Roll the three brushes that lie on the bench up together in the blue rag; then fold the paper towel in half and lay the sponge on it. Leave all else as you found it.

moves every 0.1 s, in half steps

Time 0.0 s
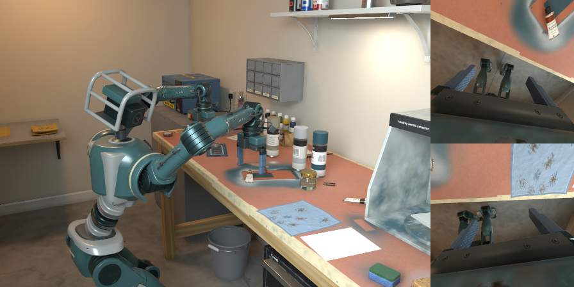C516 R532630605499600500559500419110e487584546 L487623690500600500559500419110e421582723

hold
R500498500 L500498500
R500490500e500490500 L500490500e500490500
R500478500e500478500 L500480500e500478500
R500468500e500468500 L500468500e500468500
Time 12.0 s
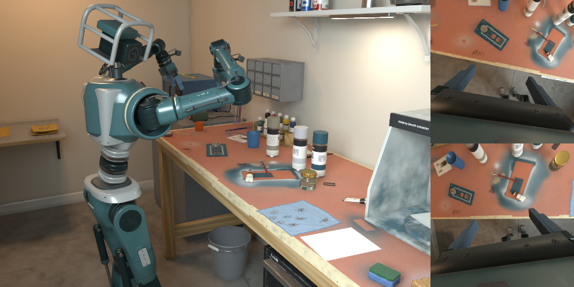C516 R514575683522593530558512419110e521555599 L454574746540590518542500409110e369558758

R480494535493498478500e483460539
R486494527495498480500e484468531
R489494519497498486500e488476523
R493498513497500490500e491484515
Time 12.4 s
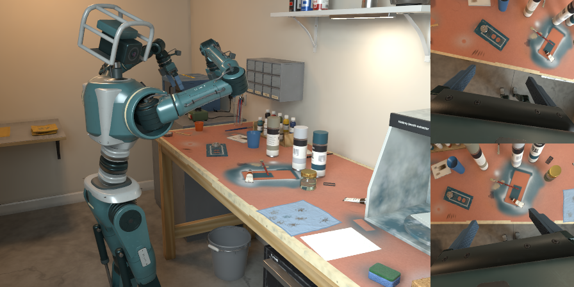C516 R511574689533591526560501420110e517548607 L454574746540590518542500409110e369558758

R495498508
R498500502500500498500
hold
hold
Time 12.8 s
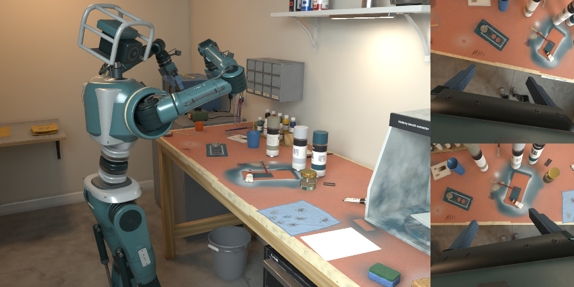C516 R511574689535590526559500420110e517547608 L454574746540590518542500409110e369558758

R500500500
R500504500500500500460 L500504500
R500528500500500500460 L500528500
R500556500500500500460 L500556500
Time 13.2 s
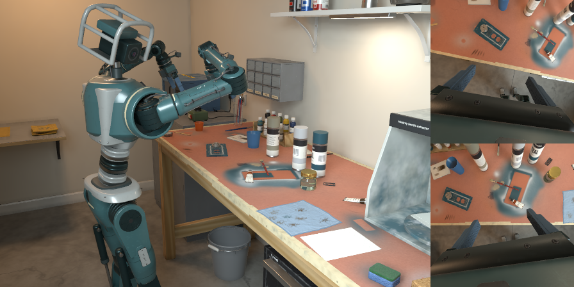C516 R511578689535590526560500420097e517548608 L454578746540590518542500409110e368559758

R502586502500500500460 L500586500
R502604502500500500460 L500604500
R500614502500500500467e514550493 L500614500
R500616500e512550493 L498614500
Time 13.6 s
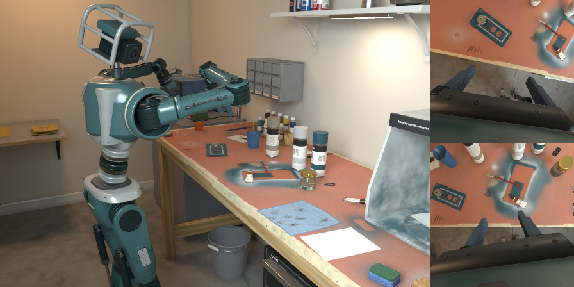C516 R511599689535590526559500420061e520558606 L454600746540590518543500410110e364566759

R500614500e510550495 L498612500
R500610500 L500610500
R502596500 L500596500
R502574500 L500572500
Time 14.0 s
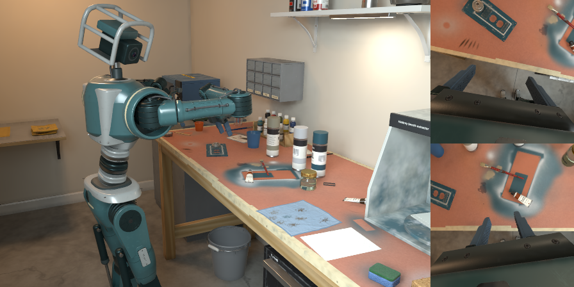C516 R511621689535590526559500420051e522569606 L454621746539590518542500409110e361573758

R500540500 L498540500
R498514500
hold
hold
hold
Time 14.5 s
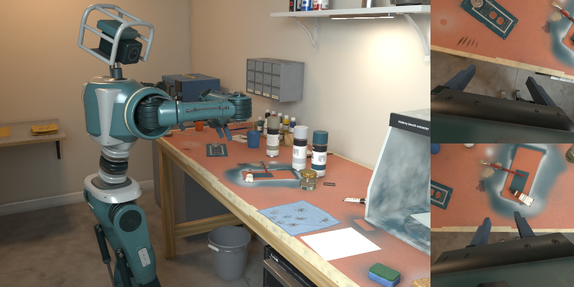C516 R511624689535590526559500420051e522572606 L454624746540590518542500409110e361575758

hold
B501501500
B504504498
B509508497
B515513495
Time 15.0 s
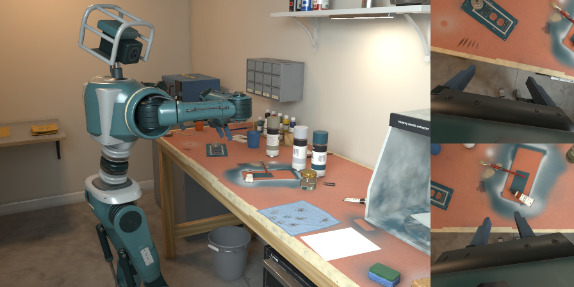C516 R511624691535590526559500419051e522572608 L455624748540590518542500409110e362575761

B520518493
B524522491
B527525490
B531528489
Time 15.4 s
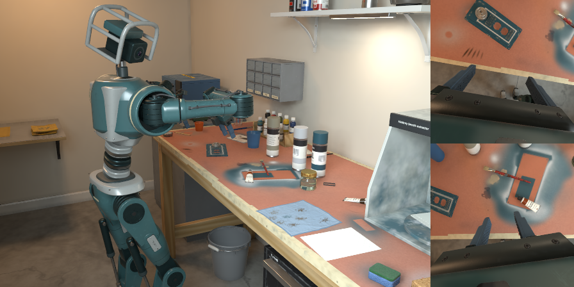C516 R516624701536590525557500418051e524572617 L460624759540590517540500408110e367575774

B535531488
B538534487
B540536486
B542537485
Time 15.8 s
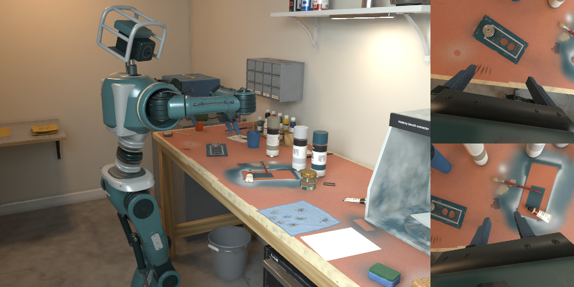C516 R523624717536590524554500416051e528572633 L470624778541590516536500407110e377575795

B543538484
B544539484
B543539485
B543538485
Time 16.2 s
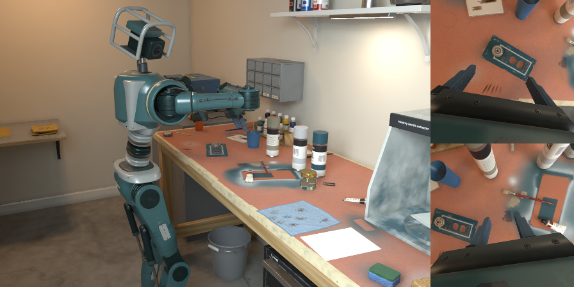C516 R532624735537590522550500413051e534572651 L482624798541590514532500405110e390575820

L500500498 B542537485
B540535486
B537533487
B534531488
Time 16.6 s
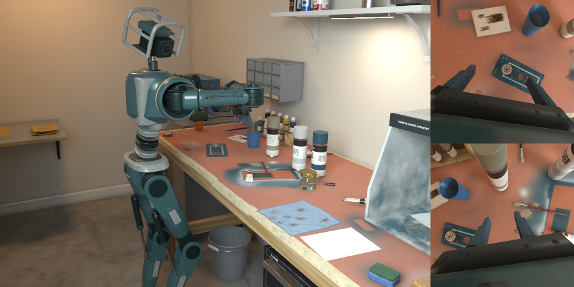C516 R542624752538590520547500411051e540572668 L494624816542590512528500404110e404575842

R500498498 B531528489
B527524490
B523520492
B518517493
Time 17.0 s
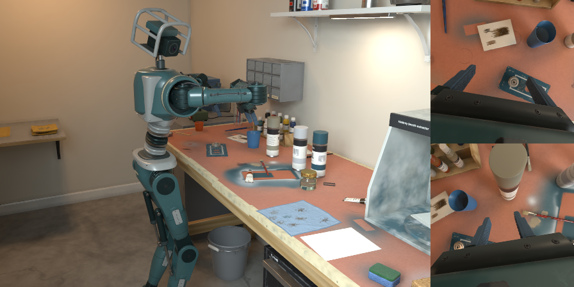C516 R549624763539590519544500410051e544571679 L503624829542590511525500403110e413575858

B514513495
B509508497
hold
hold
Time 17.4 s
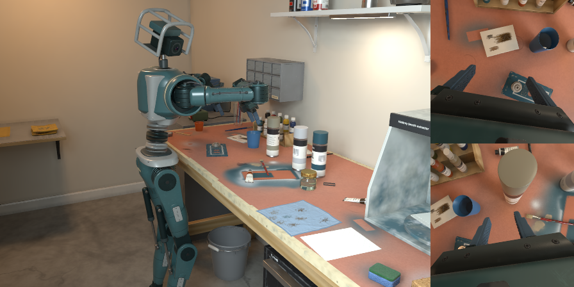C516 R551624767539590519543500410051e546571683 L506624834542590510524500403110e417575863

hold
hold
hold
hold
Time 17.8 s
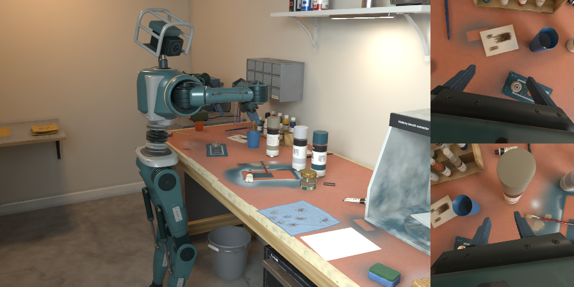C516 R551624766539590519543500410051e546571683 L506624833542590510524500403110e416575863

hold
R502474500 L507506518500498500460
R506446498 L516512535500496498460
R524422494500502502500 L522518551502496496460
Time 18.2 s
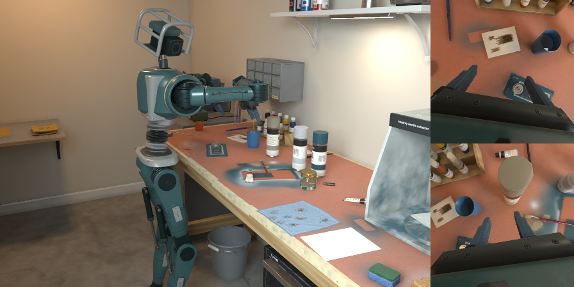C516 R551619766539590519543500410051e546569682 L508625837543590511526500403099e416575863

R545420489 L524520556502496496460
R573436485500502502500 L528522564502494496460
R593462482498502502500 L533524568502492496500
R605484479e499494486 L533524570502492496500
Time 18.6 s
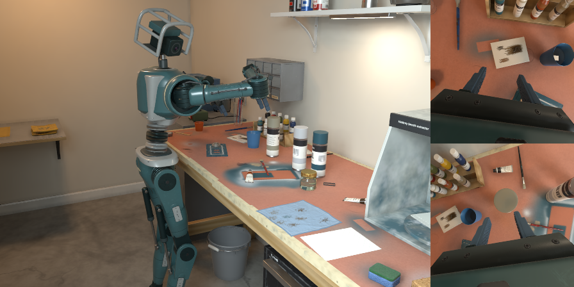C516 R565606763538591518542501409051e545565679 L513630850545588514530500405063e417577863

R607496479500502500500e499498490 L531524570502494496500
R607500479500502500500e500502496 L531524570502494496500
R605500479 L531526570502492496500
R605500479500502500500 L533524570502492496500
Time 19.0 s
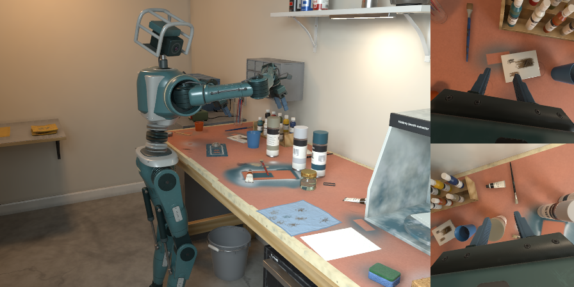C516 R588605759537591517541501409051e545565678 L520635864546587517534500406050e420579863

R605506481500502500500 L531524570502494496500
R601520481498502500500 L531524570502494496500
R593538484498502500500 L531524570502492496500
R573566487500502500500 L533524570504492496500e534508496
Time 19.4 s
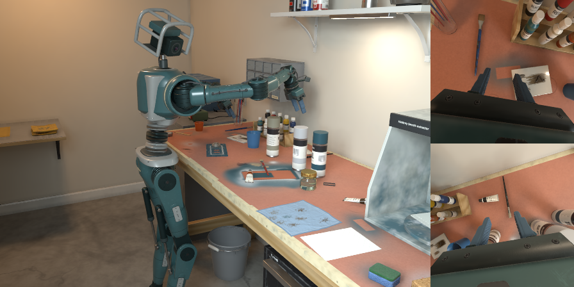C516 R609609755537592516539500408051e546568685 L526640879548586520539500408050e426581862

R549590491500502500500 L531524572504492496500e542506495
R524604496500502500500 L531522570502494496500
R508608501500502500500 L531522568502494496500
R500610502500502500500e496548506 L529524566502494496500
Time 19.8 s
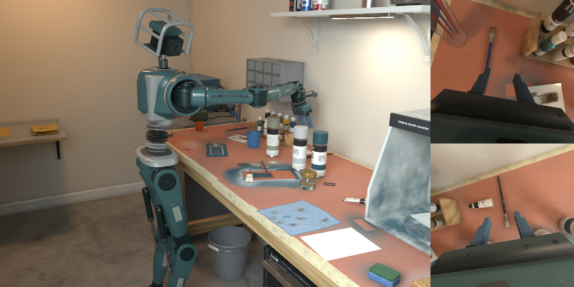C516 R615629754536592515538501408051e546577689 L533645894549584523543500410050e436584861

R500606502500502500500e495542510 L528522560502494496500
R500592500 L522518553502494498500
R498572500500502500500 L519514543502494498500
R498538500 L510508527
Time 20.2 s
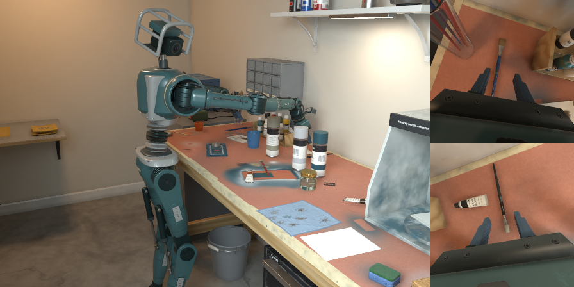C516 R615649754536592515537501407051e545586691 L538649905549583526547500412050e445587858

hold
L500498502
hold
R502500500
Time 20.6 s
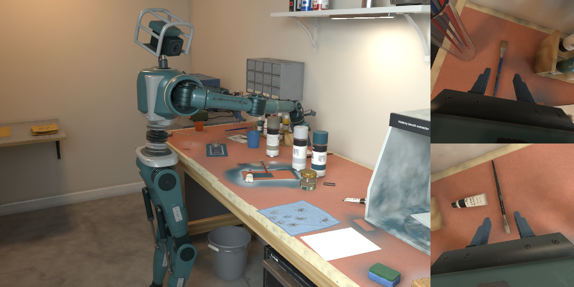C516 R615650754536592515537501407051e544587692 L538650906549583527547500412050e447588857

hold
R506512504500500498500 L500512502
R517532509501500492500 L500536504500498500500
R521550511503500490480 L502556504500496500480
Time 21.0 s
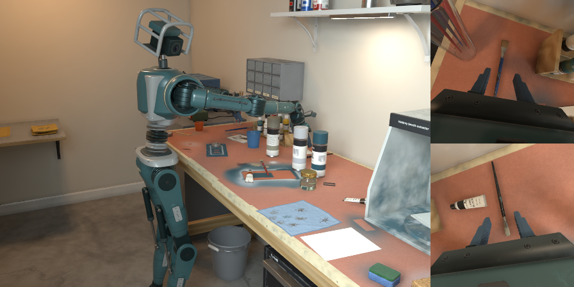C516 R617653754539591515536500407051e544588694 L538652907549583527548500412050e448589856

R517558509503498492500 L502562502
R510544505 L500546502
R504522502 L498524502
hold
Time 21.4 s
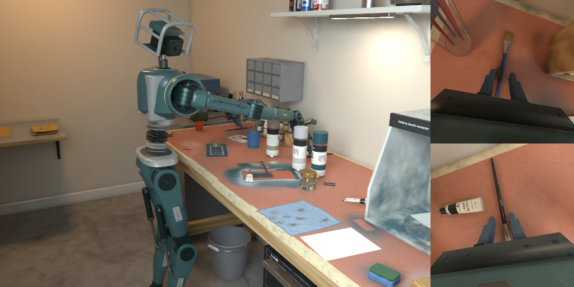C516 R619662756542589517537500407031e542593698 L538662907549583528549500413029e451595853

hold
hold
L500498500
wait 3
R500502500
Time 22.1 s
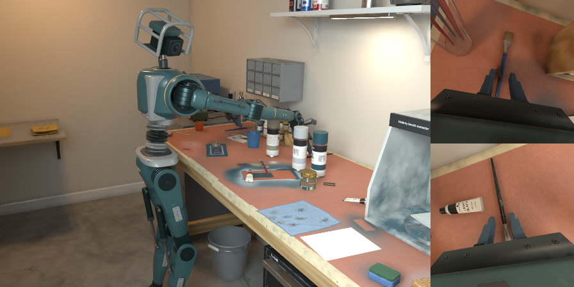C516 R619662756542589517537500407031e542593698 L538662907549583528549500413030e451594854

R500506502
R500510502
R500510500
R500510500
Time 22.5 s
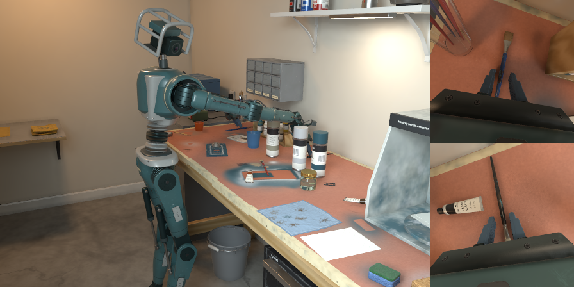C516 R619664756542589517537500407031e541594699 L538662907549583528549500413030e451594854

R500510500
R500510500
R500510500
R500510500
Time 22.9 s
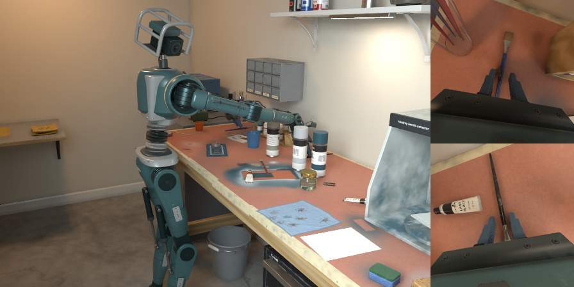C516 R619666756542589517537500407031e541595701 L538662907549583528549500413030e451594854

R500510500
R500508500
R500508500
R500510500
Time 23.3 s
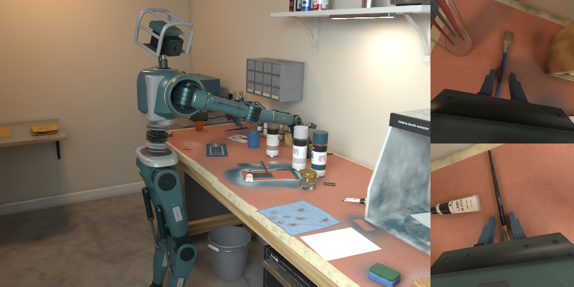C516 R619667756542589517537500407031e540596702 L538662907549583528549500413030e451594854

R500510500
R500510500
R500510500
R500500500
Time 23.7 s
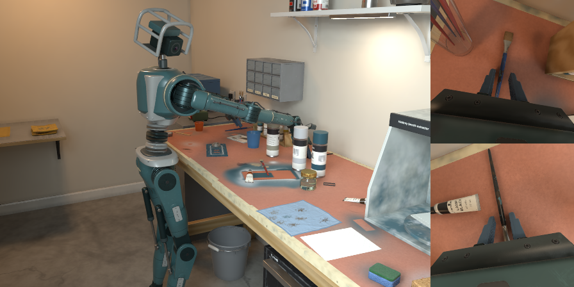C516 R619668756542589517537500407030e539597703 L538662907549583528549500413030e451594854

hold
hold
hold
hold
hold
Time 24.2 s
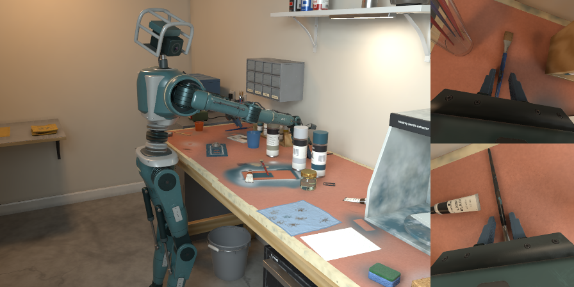C516 R619668756542589517537500407031e540597702 L538662907549583528549500413030e451594854

R500500500500500500477
hold
hold
hold
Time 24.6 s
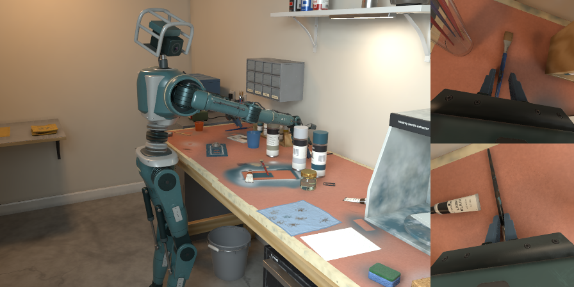C516 R619668756542589517537500407010e540597702 L538662907549583528549500413030e451594854

hold
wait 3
L508506505
L515512511500502500500
L521518513
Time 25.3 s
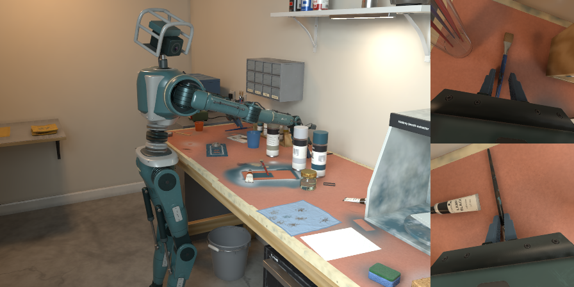C516 R619668756542589517537500407010e540597702 L540663908549583527548500412030e455596851

L521516515
L513514507
L504508502
hold
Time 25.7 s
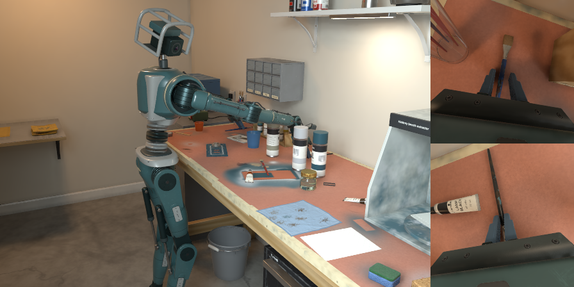C516 R619668756542589517537500407010e540597702 L542666910549583527548500412030e466598843

hold
hold
hold
L500500500
L498504498
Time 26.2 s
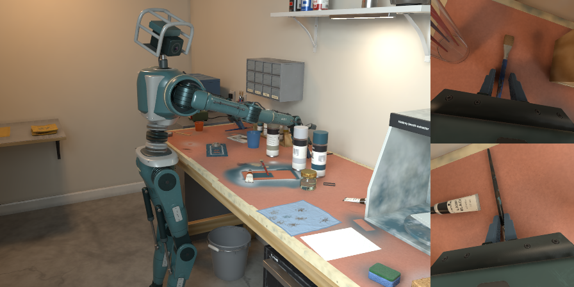C516 R619668756542589517537500407010e540597702 L543666910549583527548500412030e467598843

L498508498
hold
L500500500
L502502500e511500491
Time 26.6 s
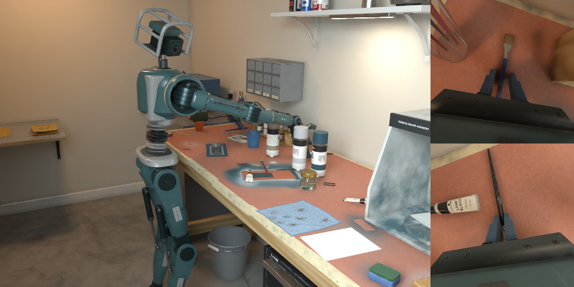C516 R619668756542589517537500407010e540597702 L542666910549583527548500412030e466598843

Le515500487
hold
hold
hold
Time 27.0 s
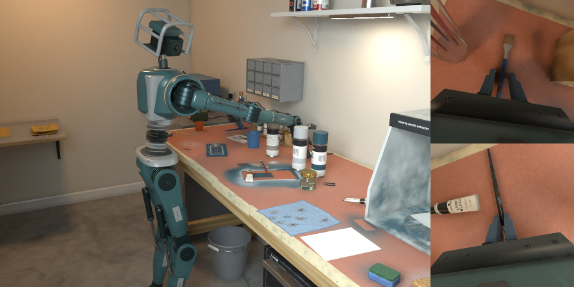C516 R619668756542589517537500407010e540597702 L542666910549583527548500412029e467598842

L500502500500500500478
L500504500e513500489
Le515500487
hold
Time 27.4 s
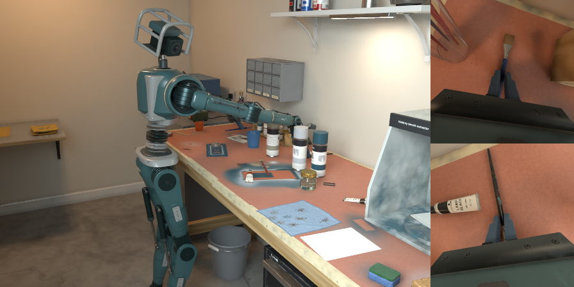C516 R619668756542589517537500407010e540597702 L542666910549583527548500412010e469598840

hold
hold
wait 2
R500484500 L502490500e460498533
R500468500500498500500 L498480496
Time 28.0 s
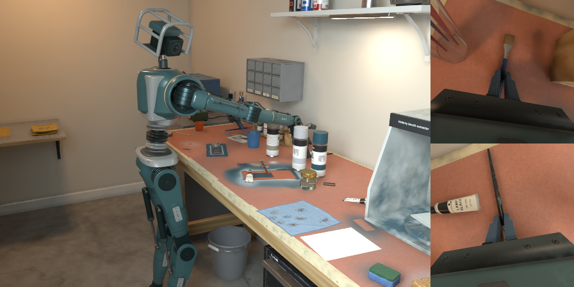C516 R619668756542589517537500407010e540596701 L542666910549583527548500412010e467598842

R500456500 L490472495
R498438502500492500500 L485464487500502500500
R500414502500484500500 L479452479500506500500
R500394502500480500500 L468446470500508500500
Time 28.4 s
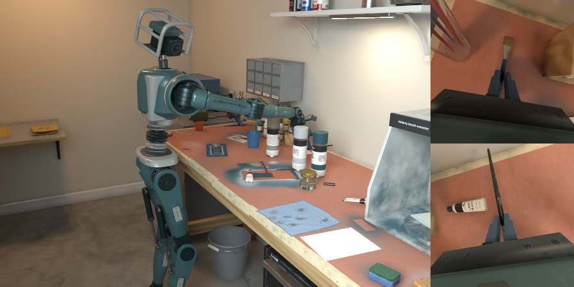C516 R619657756541589519541500409010e543591695 L541660908549583527547501412011e452594853

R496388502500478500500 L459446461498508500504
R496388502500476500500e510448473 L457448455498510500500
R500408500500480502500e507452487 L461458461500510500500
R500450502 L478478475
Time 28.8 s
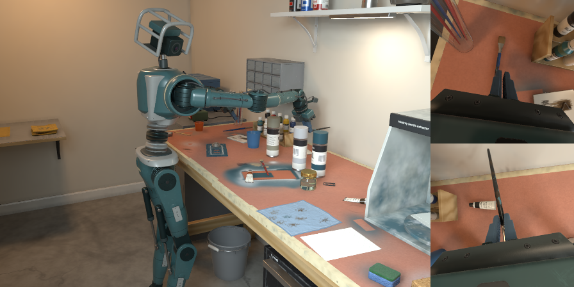C516 R619632756537589526556500417010e545580689 L531648900551583524541501409005e435587860

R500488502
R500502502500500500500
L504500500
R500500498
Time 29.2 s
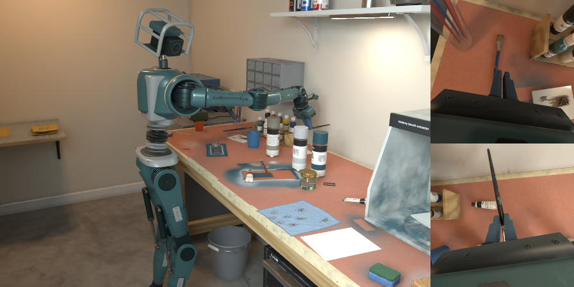C516 R619630757537589526557500418010e545579689 L530647899551583523541501409005e433586861

R500500500 L500504502500500500525
L509520509498498502500
L517538519498494504500
L526556528496492506500
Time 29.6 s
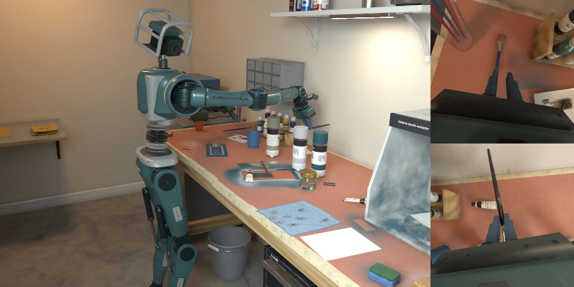C516 R619630757537589526557500418010e545579689 L532651901549584524542500409022e438588860

R500500500 L526566532496492506500
L517562521496494504500
L509550511
L502528506
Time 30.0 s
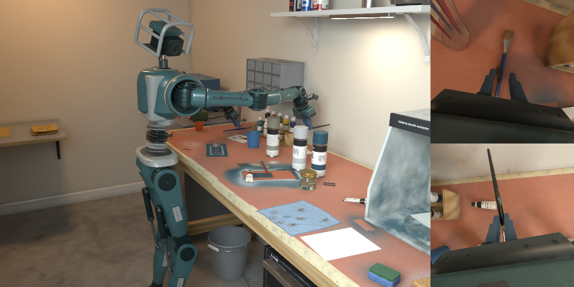C516 R619630757537589526557500418010e545579689 L536663905546586523546500411030e450595854

hold
hold
hold
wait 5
L502504502
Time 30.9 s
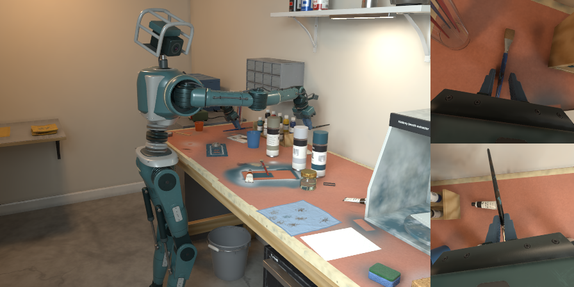C516 R619630757537589526557500418010e545579689 L536665905546586524546500411030e451596853

L502508502
L500510500
L500510498
L500510498
